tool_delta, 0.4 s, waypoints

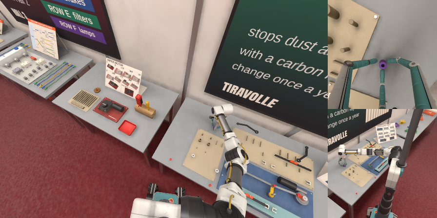R 445 1171 579, 0 100 0, 54 0 84, 35, tips 0 -24 200, 21 12 200, -21 12 199. Base. Camera 1179, 0 83 55, 100 0 0

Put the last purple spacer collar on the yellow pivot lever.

R500500500500500500490t500505500i495497500m504498500 B500500500
